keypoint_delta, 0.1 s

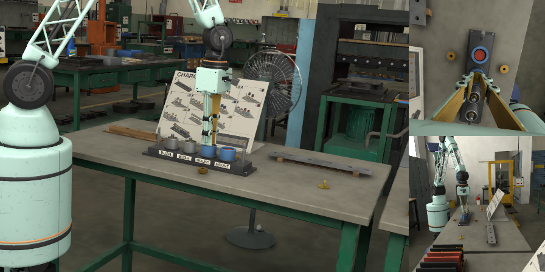R 47 386 1611, 0 100 0, -44 0 -90, 21. Base. Camera 481, 2 23 97, 100 -8 0

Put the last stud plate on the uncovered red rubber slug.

R500494500 B500500500
